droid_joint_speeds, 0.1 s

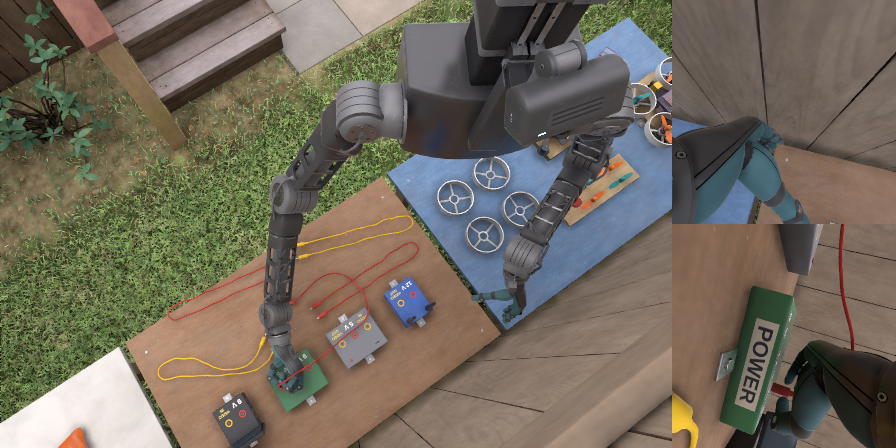R joints 10 32 -17 50 -10 24 -33, 597 -480 59, 81 -46 -36, 50 86 3, 11, tips 17 29 106, 18 65 108, 6 44 72, -10 40 65. L joints -9 23 -33 124 -4 -82 116, 396 106 174, 25 -58 -78, -44 -78 44, 96, tips 15 12 123, 21 -106 124, 4 -106 125, -13 -107 122. Torso joints 546. Base. Camera 545 -295 1530, -28 -1 -96, 2 100 -2

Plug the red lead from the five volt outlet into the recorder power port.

[-0.21, 0.05, 0.09, 0.29, 0.03, -0.10, -0.02, 0.89, 0.000, 0.000, 0.000, 0.000, 0.000, 0.000, 0.000, 0.000, 0.000, 0.000, 0.000, 0.000, 0.00, 0.00, 0.00, 0.00, 0.00, 0.00, 0.00, 0.00, 0.000, 0.000, 0.000, 0.000, 0.000, 0.000, 0.000, 0.000, 0.000, 0.000, 0.000, 0.000, 0.000, 0.000, 0.000, 0.00]
